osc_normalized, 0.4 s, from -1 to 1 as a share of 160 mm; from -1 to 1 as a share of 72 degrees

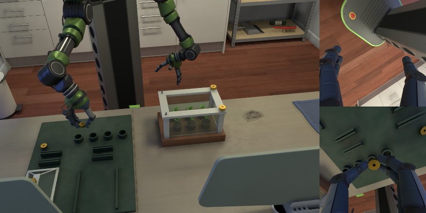R 407 -388 880, 0 -1 -100, -70 -71 0, 17, tips 0 -17 145, 12 17 146, -12 17 146. L 78 217 704, -28 -19 -94, -77 -53 34, 126, tips 0 75 145, 12 -74 147, -12 -74 147. Base. Camera 1292 -554 1640, -67 39 -63, 52 85 -3

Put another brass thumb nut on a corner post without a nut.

[0.214, 0.370, 0.222, -0.002, -0.005, 0.211, 0.96, 0.000, 0.000, 0.000, 0.000, 0.000, 0.000, 0.000, 0.000, 0.000, 0.000, 0.000, 0.000, 0.000, 0.000, 0.000, -1.00, 0.000, 0.000, 0.000, 0.000, 0.000, 0.000, 0.000, 0.000, 0.000, 0.000, 0.000, 0.000]
